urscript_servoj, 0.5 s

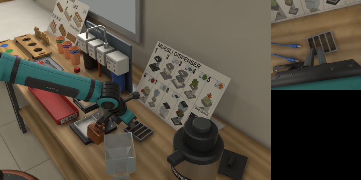R joints 21 -1 116 21 44 137, 672 -182 46, 45 8 -89, 17 -99 -1, 14. Base. Camera 245 -946 835, 42 71 -57, 86 -51 0
servoj([0.3749, -0.0261, 2.0286, 0.3593, 0.7613, 2.3828])
rq_move(222)
set_base([0.000, 0.000, 0.0000])

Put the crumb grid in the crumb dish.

servoj([0.3748, -0.0075, 2.0639, 0.3805, 0.7112, 2.3541])
